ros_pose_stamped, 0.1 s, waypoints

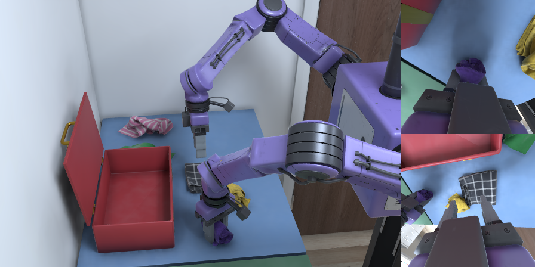R 500 -160 131, -1 17 -99, 3 -98 -17, 56. L 477 62 12, 0 0 -100, -83 -55 0, 33. Base. Camera 560 856 890, -5 -82 -57, -100 7 -2
right_pose: {position: {x: 0.5004, y: -0.1602, z: 0.1308}, orientation: {x: -0.996, y: -0.017, z: 0.005, w: 0.085}}
right_gripper: {position: 0.0558}
left_pose: {position: {x: 0.4770, y: 0.0622, z: 0.0120}, orientation: {x: -0.881, y: 0.472, z: 0.000, w: 0.000}}
left_gripper: {position: 0.0329}
base: {forward: 0.0000, left: 0.0000, turn_left: 0.000}

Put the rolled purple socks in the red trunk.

right_pose: {position: {x: 0.5005, y: -0.1602, z: 0.1309}, orientation: {x: -0.996, y: -0.016, z: 0.002, w: 0.088}}
left_pose: {position: {x: 0.4773, y: 0.0618, z: 0.0109}, orientation: {x: -0.880, y: 0.474, z: 0.001, w: 0.000}}
left_gripper: {position: 0.0229}
base: {forward: -0.0001, left: 0.0000, turn_left: 0.000}
